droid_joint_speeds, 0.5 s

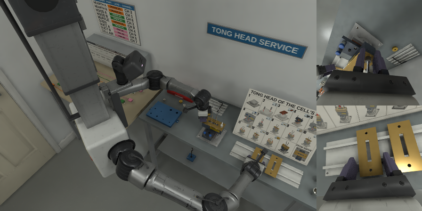R joints 66 58 -85 75 -84 22 -19, 667 -409 27, 69 33 -64, 44 -90 0, 67. L joints 81 5 -82 77 -104 91 35, 560 -68 128, 7 -5 -100, 59 81 0, 23. Torso joints 329. Base. Camera -13 -735 1215, 27 62 -74, 87 -48 -8

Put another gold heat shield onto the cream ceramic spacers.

[0.00, 0.00, 0.00, 0.00, 0.00, 0.00, 0.00, 0.49, 0.00, 0.00, 0.00, 0.00, 0.00, 0.00, 0.00, 0.76, 0.000, 0.000, 0.000, 0.000]
